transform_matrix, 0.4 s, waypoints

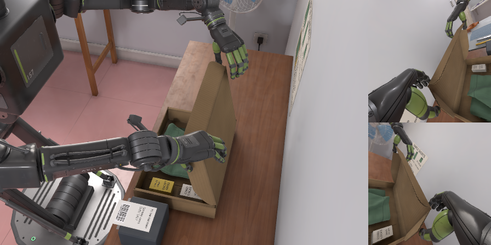R 634 -178 273, 21 21 -96, 68 68 29, 60, tips 15 9 124, 21 84 125, 4 85 125, -13 85 122, -26 83 111. L 635 178 274, 20 -20 -96, -68 68 -29, 61, tips 15 -9 124, 21 -84 125, 4 -85 125, -12 -85 122, -28 -87 109. Base. Camera 734 -757 1041, -17 66 -73, 97 25 0
right matrix: -0.709 0.675 0.205 0.634 0.706 0.677 0.210 -0.178 0.002 0.293 -0.956 0.273; gripper: 0.060; thumb: 0.015 0.009 0.124; index: 0.021 0.084 0.125; middle: 0.004 0.085 0.125; ring: -0.013 0.085 0.122; little: -0.026 0.083 0.111
left matrix: -0.708 -0.675 0.205 0.635 -0.706 0.679 -0.201 0.178 -0.004 -0.287 -0.958 0.274; gripper: 0.061; thumb: 0.015 -0.009 0.124; index: 0.021 -0.084 0.125; middle: 0.004 -0.085 0.125; ring: -0.012 -0.085 0.122; little: -0.028 -0.087 0.109
base: 0.000 0.000 0.000

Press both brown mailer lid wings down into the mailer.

right matrix: -0.709 0.675 0.206 0.624 0.706 0.677 0.210 -0.168 0.002 0.294 -0.956 0.271; thumb: 0.015 0.008 0.124; middle: 0.004 0.084 0.125; ring: -0.013 0.086 0.122; little: -0.027 0.087 0.110
left matrix: -0.708 -0.676 0.205 0.625 -0.706 0.679 -0.201 0.168 -0.003 -0.287 -0.958 0.271; index: 0.021 -0.085 0.125; ring: -0.012 -0.086 0.122; little: -0.028 -0.088 0.109
